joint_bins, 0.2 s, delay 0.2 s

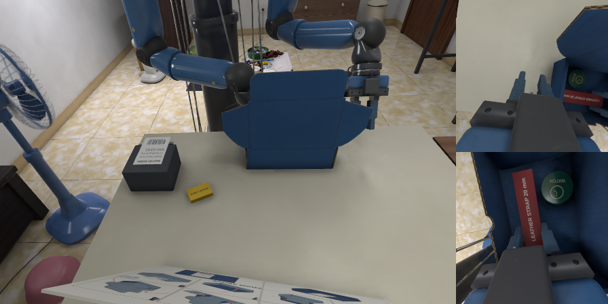R joints -40 -10 102 13 -71 -33, 335 65 825, 14 40 -91, 95 -31 0, 38. L joints 20 -15 117 19 -78 -37, 436 265 897, 49 -17 -86, -31 -95 1, 28. Torso joints 750. Base. Camera 908 -182 1323, -74 13 -65, 24 97 -8

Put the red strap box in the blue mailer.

128 128 128 128 128 128 142 128 128 128 128 128 128 77 128 128 128 128
